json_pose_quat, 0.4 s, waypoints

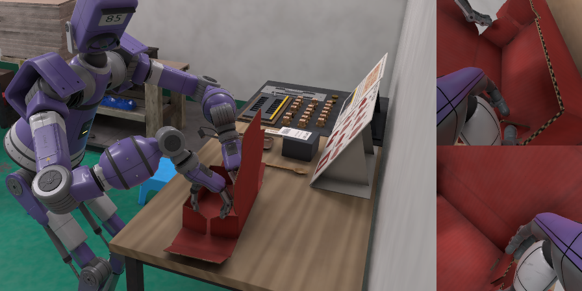R 565 -192 85, -1 0 -100, 96 28 -1, 55, tips 15 12 124, 21 82 125, 4 82 125, -12 83 122. L 567 39 32, 28 14 -95, -45 89 0, 7, tips 17 -31 107, 18 -62 108, 7 -43 65, -10 -41 61. Base. Camera 940 -1153 764, -31 85 -43, 93 36 4
{"right": {"position": [0.565, -0.192, 0.085], "rotation": [0.004, -0.601, -0.799, 0.005], "gripper": 0.055, "thumb": [0.015, 0.012, 0.124], "index": [0.021, 0.082, 0.125], "middle": [0.004, 0.082, 0.125], "ring": [-0.012, 0.083, 0.122]}, "left": {"position": [0.567, 0.039, 0.032], "rotation": [0.151, -0.228, 0.961, 0.034], "gripper": 0.007, "thumb": [0.017, -0.031, 0.107], "index": [0.018, -0.062, 0.108], "middle": [0.007, -0.043, 0.065], "ring": [-0.010, -0.041, 0.061]}, "base": [0.000, 0.000, 0.000]}

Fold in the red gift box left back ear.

{"right": {"position": [0.565, -0.192, 0.080], "rotation": [0.006, -0.600, -0.800, 0.006], "gripper": 0.060, "thumb": [0.016, 0.009, 0.124], "middle": [0.004, 0.086, 0.126]}, "left": {"position": [0.573, 0.038, 0.053], "rotation": [0.148, -0.228, 0.962, 0.035], "gripper": 0.010, "thumb": [0.017, -0.028, 0.107], "index": [0.017, -0.065, 0.108], "middle": [0.006, -0.043, 0.077], "ring": [-0.010, -0.041, 0.065]}}
